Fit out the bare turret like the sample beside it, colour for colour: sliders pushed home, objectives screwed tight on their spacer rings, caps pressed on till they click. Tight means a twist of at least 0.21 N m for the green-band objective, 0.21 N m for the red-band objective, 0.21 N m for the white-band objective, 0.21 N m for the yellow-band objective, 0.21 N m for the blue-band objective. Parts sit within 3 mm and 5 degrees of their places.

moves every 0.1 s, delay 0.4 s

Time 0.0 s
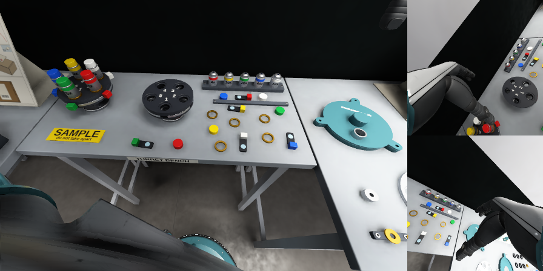C554 R552514302500600500539500592096t515488623i521606624m504606625e599488238 L454514337500600500461500408096t515512623i521394624m504394625e391511293 E523555

hold
R500498500 L500498500
R500493499e500498502 L500493499e502498504
R499487498e500495503 L499487498e503495505
R499482498e499489501 L499483498e503489503
R499478499e497485500 L499478499501500500500e504485503
R500474500501500500500e496482499 L500473500e506481503
R500474500e495482498 L500473500e506480502
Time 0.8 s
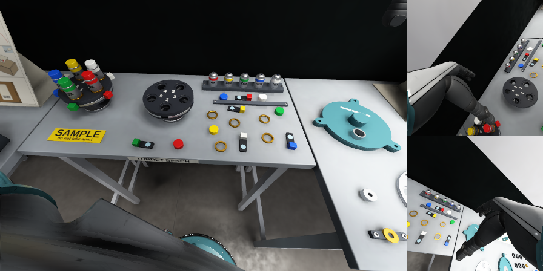C554 R552514302500600500539500592096t515488623i521606624m504606625e599488239 L454513337500600500461500408096t515512623i521394624m504394625e392511294 E523555

R500480500e496484498 L500480500e503483500
R500482500e497485499 L500483500e502485500
R500482500e497483498 L500482500e502484500
R500480500e497482497 L501480500e503482500
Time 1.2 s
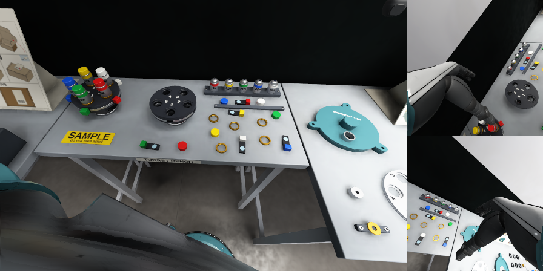C554 R553512305500600501539499592096t515488623i521606624m504606625e600492243 L455512341500600501461501408096t515512623i521394624m504394625e396515300 E523555

R500481500e497482498 L500481500e502482499
R500480500e497481498 L500480500e502482499
R500478500e496480498 L500478500e503480500
R500477500e496480498 L500478500e504480500
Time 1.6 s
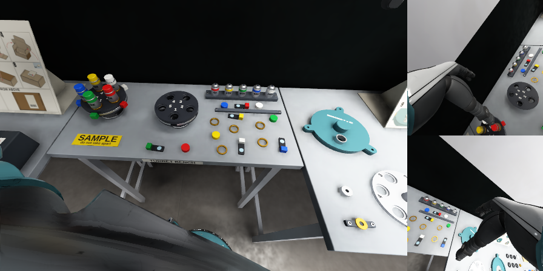C554 R555512309500600501539499592096t515488623i521606624m504606625e600493245 L456512344500600501461501408096t515512623i521394624m504394625e398516303 E523555

R500479501e496481498 L501479501e503481500
R500481501e497481498 L500480501e503482500
R500480501e497481498 L500480501e503482500
R500480500e497481498 L500480500e504482501
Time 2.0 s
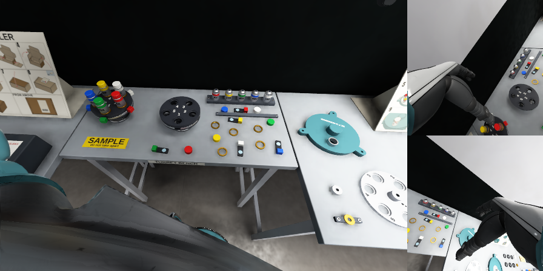C554 R556512312500600501539499592096t515488623i521606624m504606625e600494248 L458512347500600501461501408096t515512623i521394624m504394625e401517306 E523555

R501480500e497482498 L500481500e504483501
R501483501e498483499 L501483501e504485501
R501484501499500500500e498483499 L501483501499500500500e504485502
R500486501e499484499 L501486501e503486501
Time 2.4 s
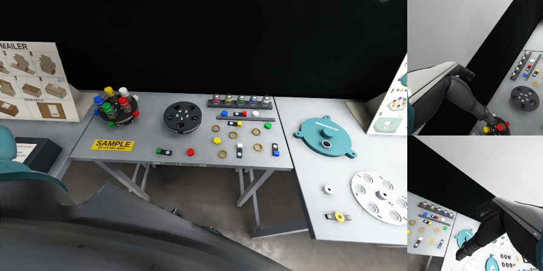C554 R557513315500600501539499592096t515488623i521606624m504606625e600495250 L459513350500600501461501408096t515512623i521394624m504394625e404518309 E523555

R500491501e500489500 L500491501e503492502
Re501496501 Le504500503
hold
hold
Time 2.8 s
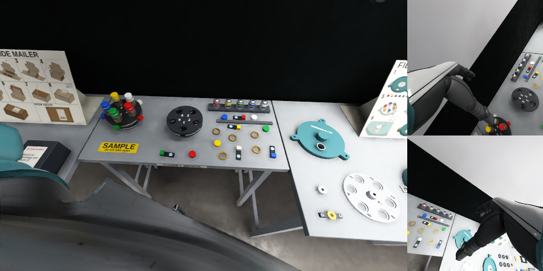C554 R558514318500600500539500592096t515488623i521606624m504606625e600496251 L461514353500600500461500408096t515512623i521394624m504394625e406520312 E523555

hold
R500498499
L500499500
Ri499500500m500495500
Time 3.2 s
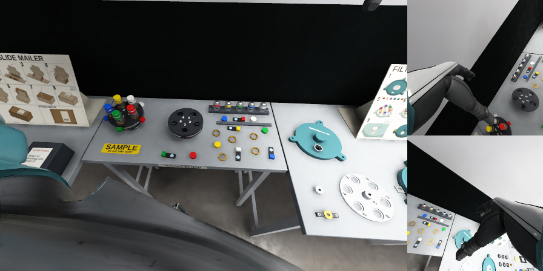C554 R559516319500600500539500592096t515488623i521606624m504606625e600497252 L461516354500600500461500408096t515512623i521394624m504394625e408522314 E523555

Ri497500500m500471496
Ri495500500m501446477
Ri495500500m502447460
Rm502468455
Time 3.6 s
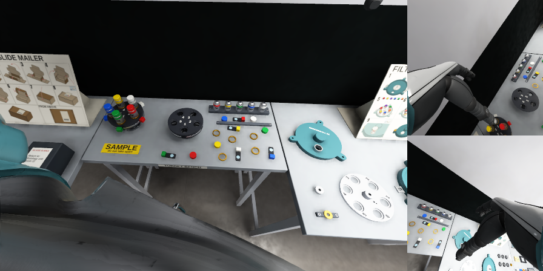C554 R559515319500600500539500592096t515488623i521606624m504606625e600497252 L461515354500600500461500408096t515512623i521394624m504394625e408522314 E523555

hold
Rm500499489
Rm500499496
hold
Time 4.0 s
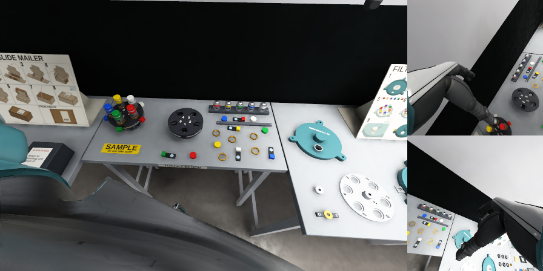C554 R559515319500600500539500592074t515488623i516605624m505549595e600497252 L461515354500600500461500408096t515512623i521394624m504394625e408522314 E523555

hold
R498502501500500502500
R494505501499501505500
R489508500498501509500e501503501
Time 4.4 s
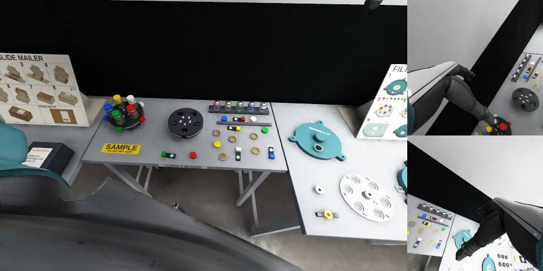C554 R559515319500600500539500592072t515488623i515605624m506544575e600497252 L461515354500600500461500408096t515512623i521394624m504394625e408522314 E523555

R484510500498501513500e503504500
R479512499497502517500e504506501
R475515498495504521500e504507502
R471516497493506525500e505508502
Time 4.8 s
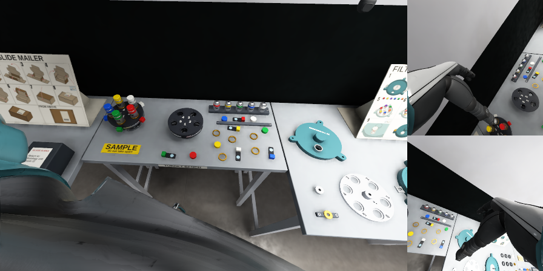C554 R557517319495600499540503592072t515488623i515605624m506543574e600497253 L461515354500600500461500408096t515512623i521394624m504394625e408522314 E523555

R467514495490507528500e505510503
R464511493487509531500e506512503
R462508491483512535500e508514502
R462504491479516538500e508514502
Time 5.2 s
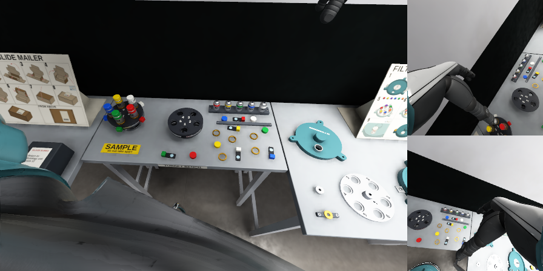C554 R546522318468595494541520589072t515488623i515605624m506543574e602499253 L461515354500600500461500408096t515512623i521394624m504394625e408522314 E523555

R463499492474519539500e508516502
R465493493469521541500e508517502
R470487497464523542500e509518501
R476484503458524543500e508519502
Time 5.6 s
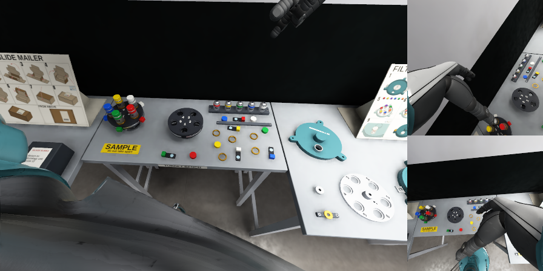C554 R531525315432572486537551578072t515488623i515605624m506543574e604504254 L461515354500600500461500408096t515512623i521394624m504394625e408522314 E523555

R482484510452526544500e508521502
R489486518448527543500e508522501
R496492524445526542500e507525502
R502501529444525541500e507525502
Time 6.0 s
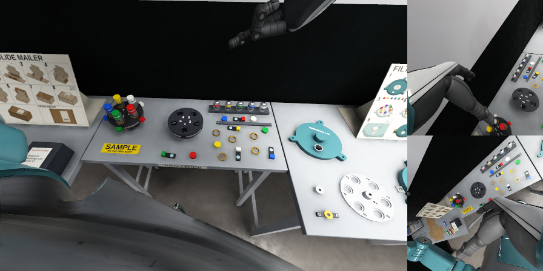C554 R513519313400506497505596528072t515488623i515605624m506543574e607511255 L461515354500600500461500408096t515512623i521394624m504394625e408522314 E523555

R506510531446524539500e504526503
R508521530449523536500
R510529526452523533500
R511535522455522531500
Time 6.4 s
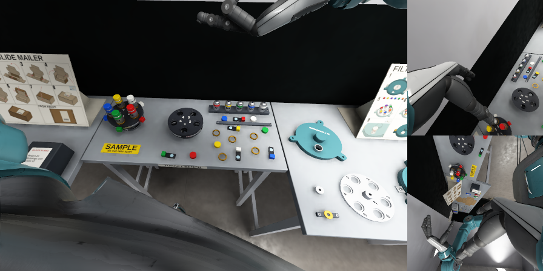C554 R510513321417465543451582471072t515488623i515605624m506543574e610520256 L461515354500600500461500408096t515512623i521394624m504394625e408522314 E523555

R512540517458522530500e500526502
R513545512459523529500e497525503
R514549506461523528500e498524501
R514553499462523527500e498523500
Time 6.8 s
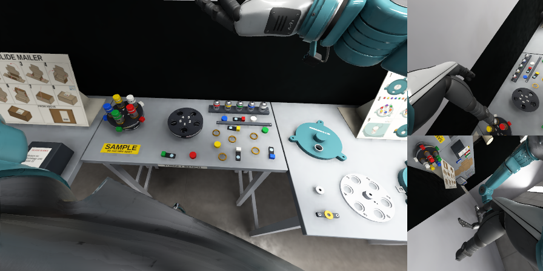C554 R515523337462489592407502462072t515488623i515605624m506543574e611530257 L461515354500600500461500408096t515512623i521394624m504394625e408521314 E523555

R514554493464524526500e497522500
R515554487466525523500e496521500
R515554482468525521500e497520499
R514551477470525519500e497519498
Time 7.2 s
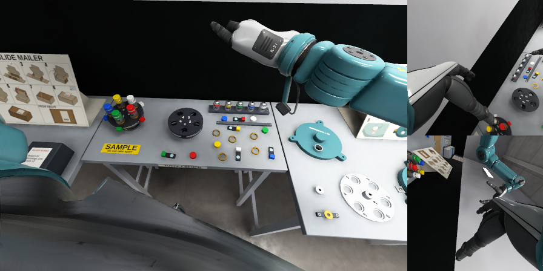C554 R522546342489537592413451509072t515488623i515605624m506543574e611541258 L461515354500600500461500408096t515512623i521394624m504394625e408522314 E523555

R514548473472525516500e496518498
R514544470474525513500e496517498
R513540468477524511500e496516498
R512535468480522509500e496515498
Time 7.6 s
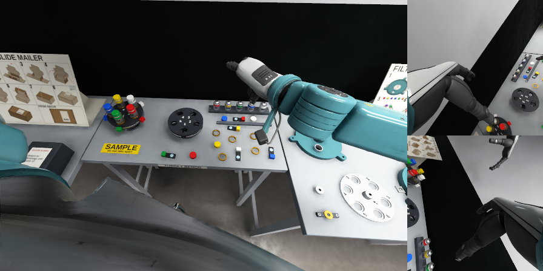C554 R529571334498576565446444563072t515488623i515605624m506543574e610550258 L461515354500600500461500408096t515512623i521394624m504394625e408522314 E523555

R512531468482521506500e496514498
R512526469484520504500e496512498
R511521471486518503500e496511498
R510517474488515502500e497510498
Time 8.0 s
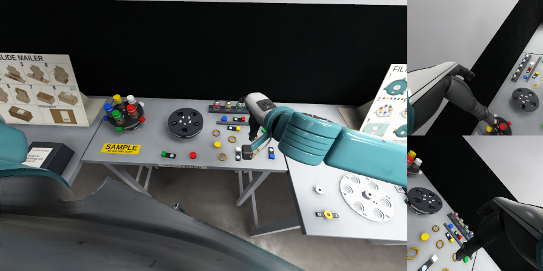C554 R534588322499593537480463591072t515488623i515605624m506543574e608559256 L461515354500600500461500408096t515512623i521394624m504394625e408522314 E523555

R509513478491513500500e497508499
R508511481492511500500e497507499
R506508484494509500500e497505499
R505506488496507499500
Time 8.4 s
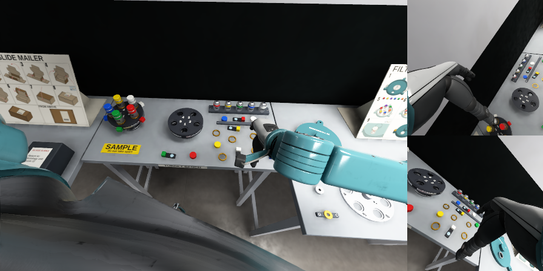C554 R539601305499599512514488598072t515488623i515605624m506543574e607564255 L461515354500600500461500408096t515512623i521394624m504394625e408522314 E523555

R503504492497504499500
R501502496
hold
hold
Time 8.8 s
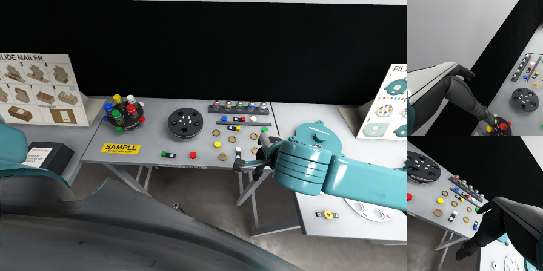C554 R543605297499600502529498596072t515488623i515605624m506543574e606568254 L461515354500600500461500408096t515512623i521394624m504394625e408522314 E523555

hold
B501501506
B504504516
B508507529
B510510541
B513512551
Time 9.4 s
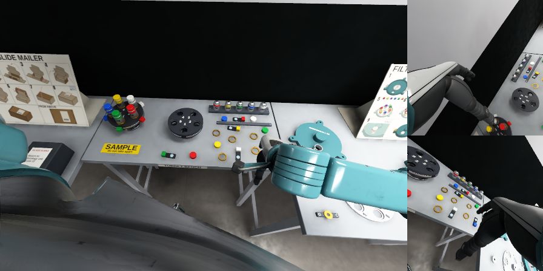C554 R543606295500600500531500595072t515488623i515605624m506543574e606569254 L461515354500600500461500408096t515512623i521394624m504394625e408522314 E523555

B515514559
B516516566
B517518571
B518518574
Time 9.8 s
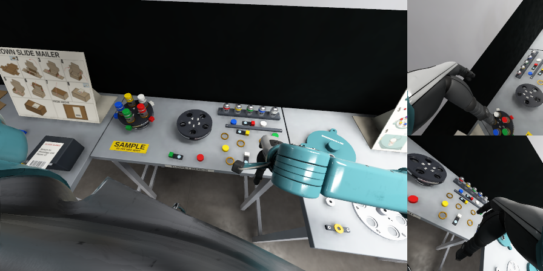C554 R543606296500600500531500595072t515488623i515605624m506543574e606568254 L461515354500600500461500408096t515512623i521394624m504394625e408522314 E523555

B518518575
B517518573
B516517570
B515516564
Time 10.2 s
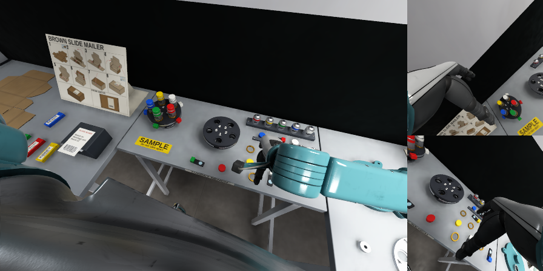C554 R543606296500600500531500595072t515488623i515605624m506543574e604568258 L461515354500600500461500408096t515512623i521394624m504394625e404522313 E523555

B514514556
B512511547
B509508537
B506506525
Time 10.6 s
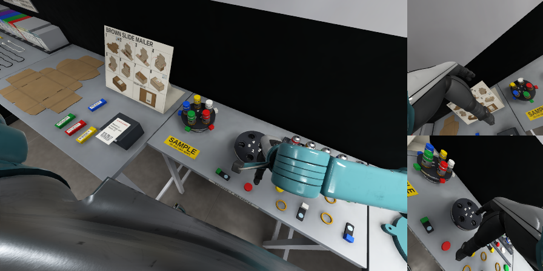C554 R543606295500600500531500595072t515488623i515605624m506543574e606568254 L461515354500600500461500408096t515512623i521394624m504394625e408522314 E523555

B503503512
hold
hold
hold
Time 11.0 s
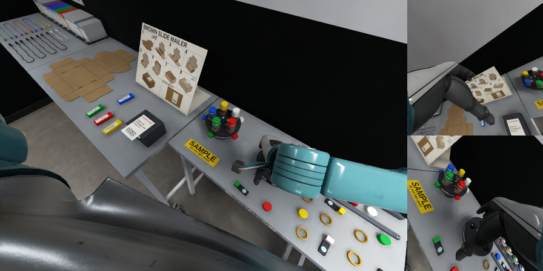C554 R543606295500600500531500595072t515488623i515605624m506543574e606568253 L461515354500600500461500408096t515512623i521394624m504394625e408522313 E523555

R500500500
hold
hold
hold
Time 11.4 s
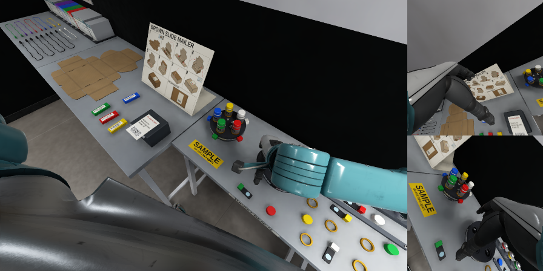C554 R543606296500600500531500595072t515488623i515605624m506543574e606568254 L461515354500600500461500408096t515512623i521394624m504394625e408522314 E523555

hold
E495500
E476500
E445499
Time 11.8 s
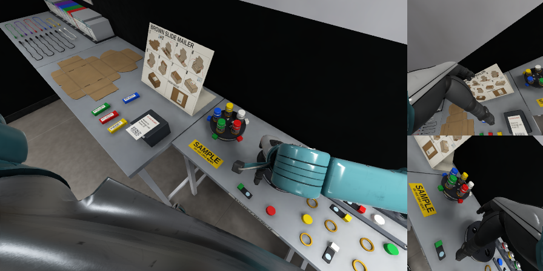C554 R543606295500600500531500595072t515488623i515605624m506543574e606568254 L461515354500600500461500408096t515512623i521394624m504394625e408522314 E523555

E411498
E384497
E369497
E369497
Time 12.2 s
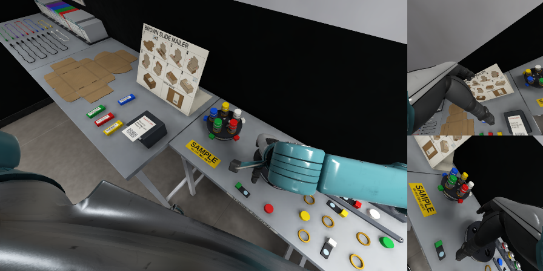C554 R539606298500600500526500597072t515488623i515605624m506543574e604568259 L454515351500600500466500406096t515512623i521394624m504394625e403522308 E520555

E383498
E411498
E446499
hold
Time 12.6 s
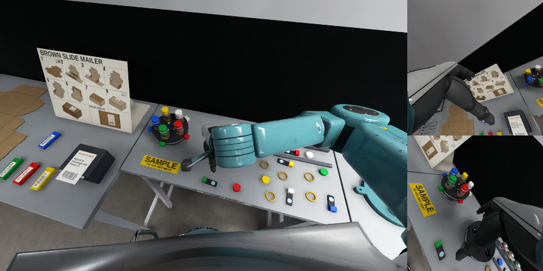C554 R501606307500600500476500597072t515488623i515605624m506543574e576569304 L400515313500600500515500401096t515512623i521394624m504394625e376522251 E491554

hold
hold
hold
hold
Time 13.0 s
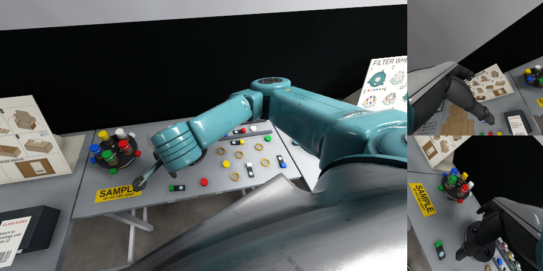C553 R472607300500600500442500582072t515488623i515605624m506543574e543569326 L376516269500600500550500414096t515512623i521394624m504394625e376522203 E470554

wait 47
R500506498500504500500t500504501i500490502
R501515495500508500500t500510501i500485501
R502528491500514500500t500511501i500484497
R502538488500519500500t500512500i500488491
R502545486500521500500t500510496i500488484e486531476
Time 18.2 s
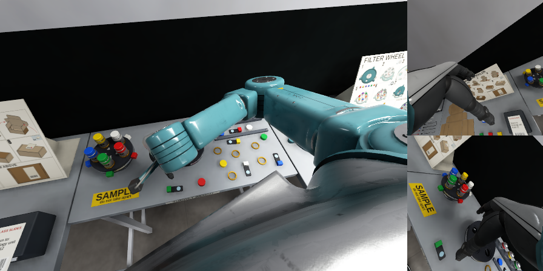C553 R470607300500600500441500581072t515488623i515605624m506543574e541569326 L375516267500600500552500415096t515512623i521394624m504394625e377522201 E469554

R502546486500521500500t500512488i501489486e488529475
R502539488500518500500t500512483i501490491e491524477
R501530491500514500500t501509486i501495497e493517482
R501520494500509500500t501511492i501496500e495510489
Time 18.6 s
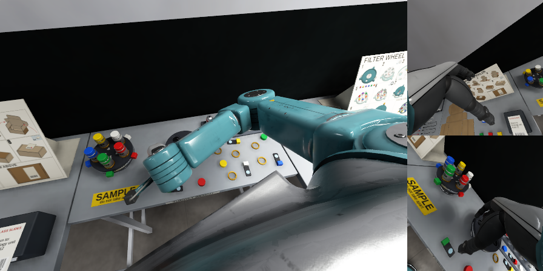C553 R471618296500600500458500591050t515500624i515586621m506543574e537578321 L375516267500600500552500415096t515512623i521394624m504394625e377522201 E469554

R501512497500505500500t499501500i500498500e498505494
R500506499t500508498i501490497m500500498
R500504499500501500500t500503499i500499500m500501500
Rt501504499
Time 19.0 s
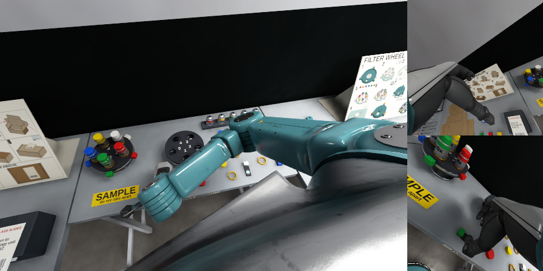C553 R472634291500600500484500599028t516515609i516573607m506543574e533588311 L375515267500600500552500414096t515512623i521394624m504394625e377522201 E469554

Rt500502499i500499500m500501500
Rt501500500i500501500m500500501
hold
hold
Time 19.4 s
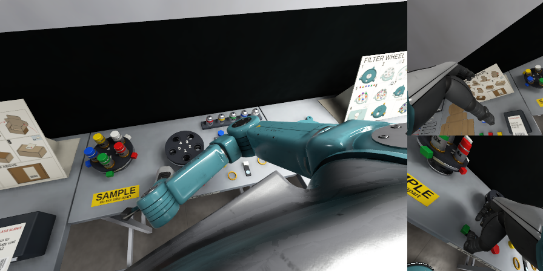C553 R472638290500600500489500599018t516522606i517567606m506543573e532590309 L375516267500600500552500414096t515512623i521394624m504394625e377522201 E469554

R500501500
R500503500
R500505500
R500506500
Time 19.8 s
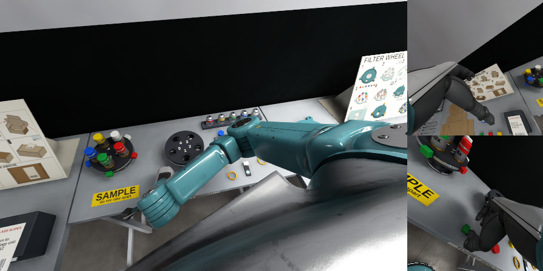C553 R472638290500600500489500599018t517523606i517569607m506544574e532590309 L375516267500600500552500415096t515512623i521394624m504394625e377522201 E469554

R500506500
R500506500
R499506500
R499506500
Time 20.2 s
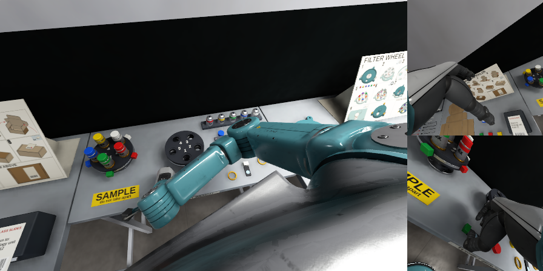C553 R472640290500600500489500599019t517523606i517570607m506544575e533590309 L375516267500600500552500415096t515512623i521394624m504394625e377522201 E469554

R500505500
R500505500
R500506500
R500506500
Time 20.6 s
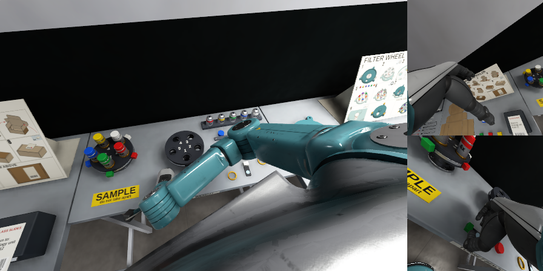C553 R472642290500600500489500599019t517523606i517570607m506544575e533591308 L375516267500600500552500415096t515512623i521394624m504394625e377522201 E469554

R500506500
R500506500
R500506500
R500506500
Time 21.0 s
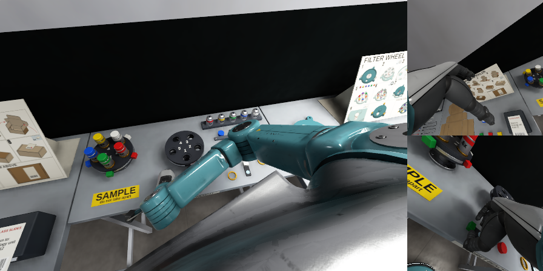C553 R472645290500600500489500599019t517523606i517570607m506544575e533592308 L375516267500600500552500414096t515512623i521394624m504394625e377522201 E469554

R500505500
R500505500
R500506500
R500506500
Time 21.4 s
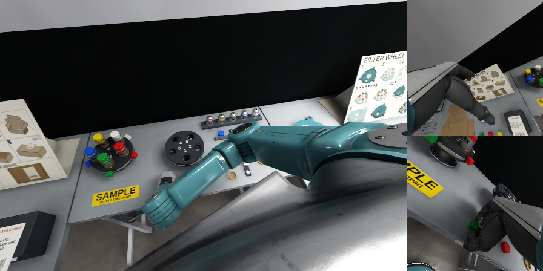C553 R472648290500600500489500599019t517523606i517570607m506544575e534592307 L375516267500600500552500415096t515512623i521394624m504394625e377522201 E469554

R500500500i500501501
Rt500500501
hold
Ri499501501
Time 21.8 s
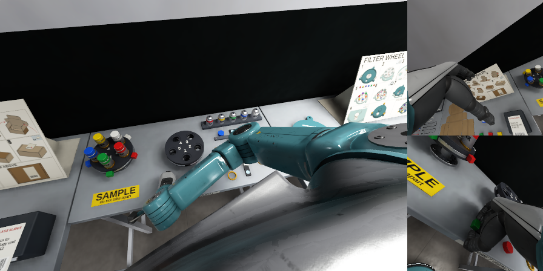C553 R472649290500600500489500599019t517523606i517570606m506544575e534593306 L375516267500600500552500414096t515512623i521394624m504394625e376522201 E469554

hold
Ri499501502
R501499500t500505500i500496501
R501497500
